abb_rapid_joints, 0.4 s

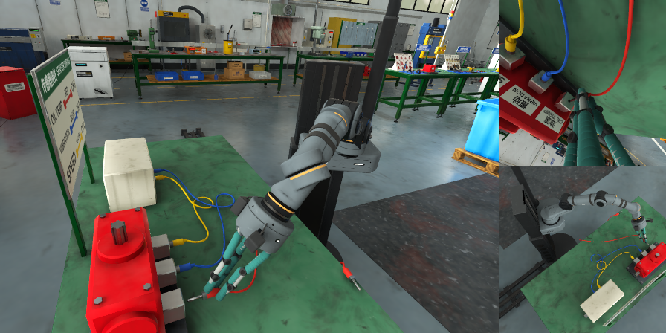R joints -12 39 61 48 -43 52 129, 740 -342 64, 27 -52 -81, -38 72 -58, 18. Torso joints 661. Base. Camera 1120 -276 539, -89 -3 -45, -6 100 6
MoveAbsJ [-12.2,38.5,60.9,48.3,-43.3,52.4,128.6], vmax, fine, tool0;
g_MoveTo 17.5;
Set_torso [661.5];
Set_base [0.0,0.0,0.0];

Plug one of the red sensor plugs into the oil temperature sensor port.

MoveAbsJ [-11.6,37.8,62.1,46.7,-44.8,52.1,129.4], vmax, fine, tool0;
g_MoveTo 0.2;
Set_base [0.1,0.0,0.0];
